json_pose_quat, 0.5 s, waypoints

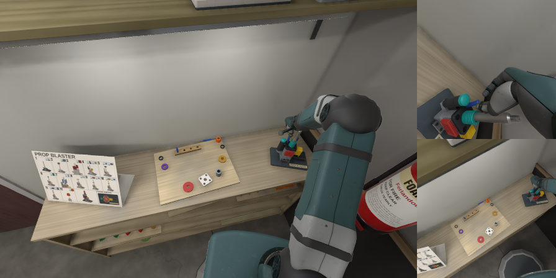R 702 -113 204, 5 -26 -96, 99 16 0, 8, tips 15 31 125, 15 63 125, 7 44 71. Base. Head 11 51. Camera 15 187 927, 61 12 -78, 19 -98 0
{"arm": {"position": [0.702, -0.113, 0.204], "rotation": [0.103, 0.642, 0.755, -0.085], "gripper": 0.008, "thumb": [0.015, 0.031, 0.125], "index": [0.015, 0.063, 0.125], "middle": [0.007, 0.044, 0.071]}, "base": [0.000, 0.000, 0.000], "head": [0.189, 0.895]}

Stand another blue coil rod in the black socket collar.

{"arm": {"position": [0.700, -0.113, 0.210], "rotation": [0.045, 0.656, 0.746, -0.104], "gripper": 0.011, "thumb": [0.015, 0.029, 0.125], "index": [0.015, 0.065, 0.125], "middle": [0.006, 0.044, 0.074]}}
